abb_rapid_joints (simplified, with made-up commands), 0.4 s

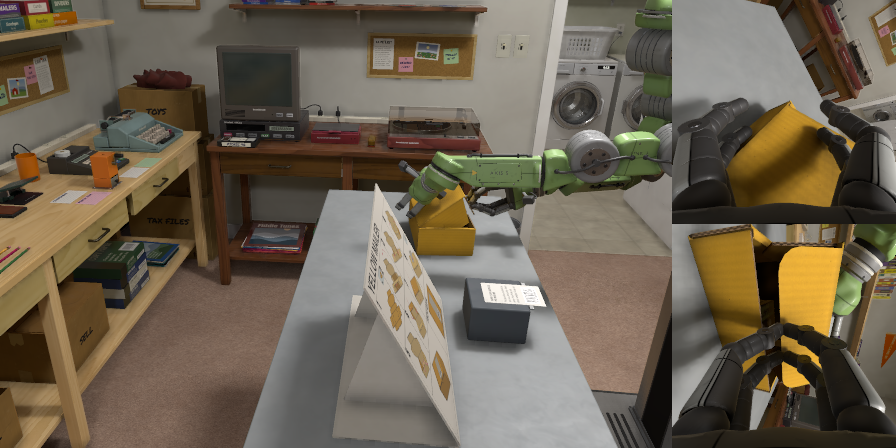R joints -37 -35 37 95 -42 -43 66, 526 -18 987, 96 11 -27, 26 3 96, 0, tips 18 -6 147, 18 5 147, -18 5 146, -18 -7 146. L joints -5 22 48 16 80 -83 81, 678 -47 983, 24 -80 -55, -51 -59 63, 80, tips 19 48 147, 18 -48 147, -18 -48 147, -18 50 147. Torso joints 770. Base. Camera 710 1405 1522, 12 -91 -40, -99 -13 1
T_ROB_R: MoveAbsJ [-36.6,-35.0,37.3,94.8,-41.7,-43.2,66.2], v10, fine, tool0;
T_ROB_R: g_MoveTo 0.0;
T_ROB_R: Set_thumb [18.4,-5.9,147.3];
T_ROB_R: Set_index [18.4,5.4,146.8];
T_ROB_R: Set_middle [-18.4,5.1,145.8];
T_ROB_R: Set_ring [-18.4,-6.7,146.2];
T_ROB_L: MoveAbsJ [-4.7,22.4,47.8,16.0,79.7,-82.7,81.4], v10, fine, tool0;
T_ROB_L: g_MoveTo 79.7;
T_ROB_L: Set_thumb [18.6,47.8,146.7];
T_ROB_L: Set_index [18.4,-47.9,146.8];
T_ROB_L: Set_middle [-18.4,-47.5,146.7];
T_ROB_L: Set_ring [-18.4,50.0,146.7];
Set_torso [770.4];
Set_base [0.0,0.0,0.0];

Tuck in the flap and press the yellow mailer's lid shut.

T_ROB_R: MoveAbsJ [-33.3,-34.3,48.4,90.1,-16.0,-58.3,50.8], v150, fine, tool0;
T_ROB_R: g_MoveTo 27.1;
T_ROB_R: Set_thumb [18.4,-22.8,146.6];
T_ROB_R: Set_index [18.4,22.8,146.7];
T_ROB_R: Set_middle [-18.4,22.3,146.4];
T_ROB_R: Set_ring [-18.4,-22.1,146.8];
T_ROB_L: MoveAbsJ [-5.0,21.0,48.8,16.8,78.8,-81.7,81.3], v20, fine, tool0;
T_ROB_L: g_MoveTo 79.9;
T_ROB_L: Set_thumb [18.6,48.0,146.7];
T_ROB_L: Set_index [18.4,-48.2,146.8];
T_ROB_L: Set_middle [-18.4,-45.1,146.8];
T_ROB_L: Set_ring [-18.4,45.5,147.0];
Set_base [-0.1,0.0,0.0];
